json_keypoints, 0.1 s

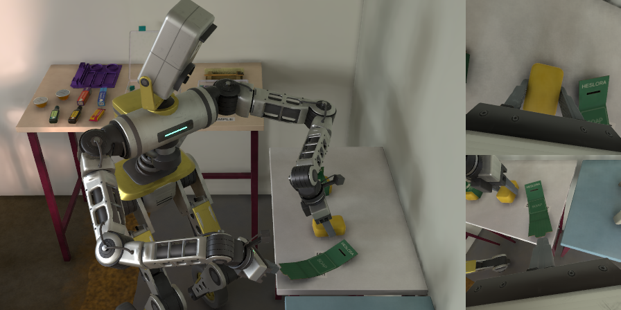R 544 8 857, 11 70 -71, 99 -16 0, 0. L 476 277 802, 21 34 -92, 86 -51 0, 58. Base. Camera 1310 -656 1992, -65 46 -60, 59 80 -2
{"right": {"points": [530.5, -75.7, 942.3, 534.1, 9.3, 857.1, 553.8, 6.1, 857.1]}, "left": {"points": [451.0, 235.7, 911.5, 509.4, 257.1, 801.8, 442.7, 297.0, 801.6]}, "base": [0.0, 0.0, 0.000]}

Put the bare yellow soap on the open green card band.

{"left": {"points": [452.7, 233.3, 935.5, 509.5, 253.8, 825.8, 449.5, 293.3, 825.6]}}
